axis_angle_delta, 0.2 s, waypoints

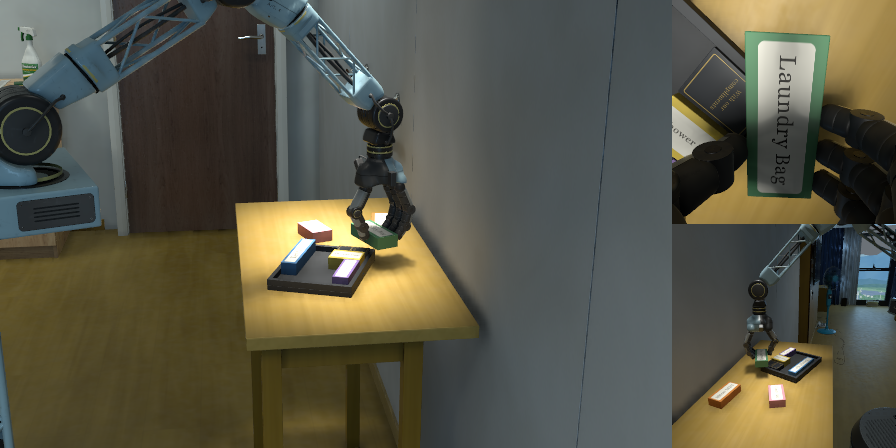R 839 4 87, 1 0 -100, 100 3 1, 51, tips 0 -40 176, 30 34 178, 0 35 178, -30 35 178. Camera -148 -1823 780, 41 86 -31, 90 -43 0

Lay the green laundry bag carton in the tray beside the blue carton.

position: -4.1 -1.4 0.0; rotation: 0.00 0.06 1.00 9.2; gripper: 3.7; thumb: 0.0 0.7 -0.2; index: 0.0 -0.5 -0.1; middle: 0.0 -0.2 -0.1; ring: 0.0 -0.4 -0.1
